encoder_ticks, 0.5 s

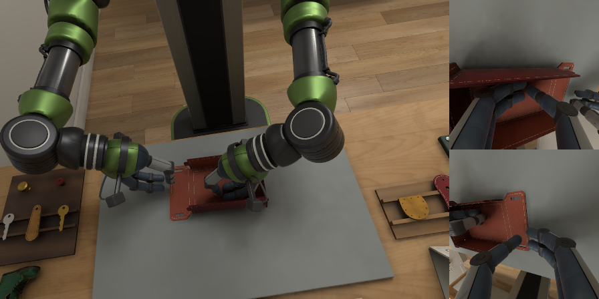R joints 8 1 87 63 -95 85, 463 -124 45, 1 39 -92, -3 -92 -39, 7, tips 0 -12 145, 12 12 147, -12 12 147. L joints -10 8 74 63 -79 87, 497 -3 25, 0 -38 -93, -3 -93 38, 0, tips 0 12 145, 12 -5 144, -12 -5 143. Torso joints 728. Base. Camera 721 13 580, -50 -1 -87, 13 99 -8
2144,2055,3036,2761,972,3014,7,0,-12,145,12,12,147,-12,12,147,1933,2144,2895,2763,1147,3038,0,0,12,145,12,-5,144,-12,-5,143,728,0,0,2048

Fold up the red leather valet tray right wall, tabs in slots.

2146,2061,3027,2760,972,3012,7,0,-12,146,12,11,147,-12,12,146,1930,2148,2869,2769,1156,3023,21,0,12,146,12,-26,152,-12,-26,152,727,0,0,2048
